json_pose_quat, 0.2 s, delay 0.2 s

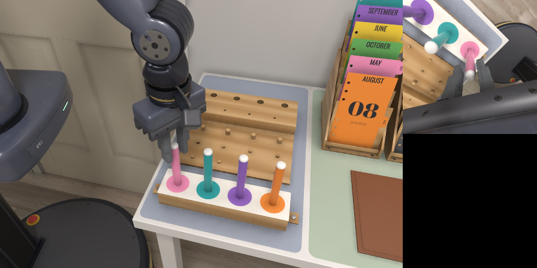R 443 -46 124, -1 -1 -100, -68 -73 1, 25. Base. Camera 535 -436 537, -8 72 -69, 100 10 -2
{"arm": {"position": [0.443, -0.046, 0.124], "rotation": [0.003, 0.931, -0.364, -0.001], "gripper": 0.025}, "base": [0.000, 0.000, 0.000]}

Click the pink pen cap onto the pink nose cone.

{"arm": {"position": [0.442, -0.046, 0.137]}}
